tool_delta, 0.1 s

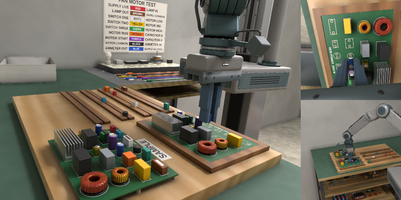R 126 148 448, 0 100 1, -82 0 -57, 10. Camera 216, 2 26 96, 100 -6 0

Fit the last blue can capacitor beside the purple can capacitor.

R502499512500500500490
